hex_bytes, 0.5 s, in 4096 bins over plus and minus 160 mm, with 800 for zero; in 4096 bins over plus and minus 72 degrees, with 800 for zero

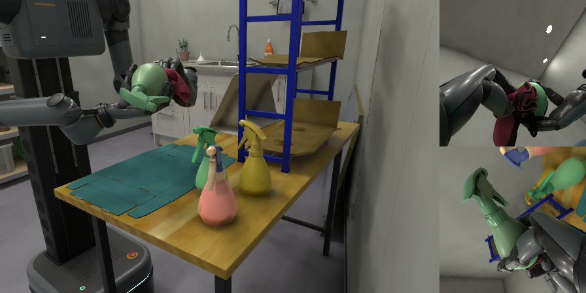R -174 101 790, 48 -83 28, 87 49 -3, 78, tips 18 -3 124, 27 88 125, 6 94 125, -17 91 121. L -158 104 857, -5 8 -100, 14 99 7, 6, tips 12 -28 123, 24 -49 124, 6 -52 127, -12 -45 119. Base. Camera 413, 0 34 94, 100 1 0

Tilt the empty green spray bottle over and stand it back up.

80080080080080080057A800800800800800800800800800800800800800800800800800800FFF800800800800800800800800800800800800800800800
